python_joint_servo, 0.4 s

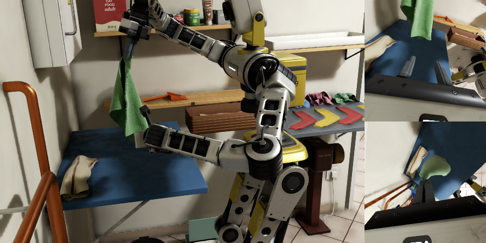R joints 117 33 -77 94 98 -103 112, 460 -117 407, 36 5 -93, -68 -67 -30, 3. L joints 41 56 -49 107 123 -53 -65, 417 93 164, 4 -93 -37, -100 -4 0, 50. Torso joints 441. Base. Camera 483 1213 588, -14 -94 -31, -98 17 -5
right.servo_j([2.042, 0.567, -1.352, 1.649, 1.705, -1.795, 1.950])
right.gripper.move(0.003)
left.servo_j([0.712, 0.969, -0.855, 1.863, 2.144, -0.928, -1.142])
left.gripper.move(0.050)
torso.move(0.441)
base.move(0.000, 0.000, 0.000)

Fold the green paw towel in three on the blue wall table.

right.servo_j([2.043, 0.567, -1.352, 1.648, 1.705, -1.795, 1.951])
right.gripper.move(0.004)
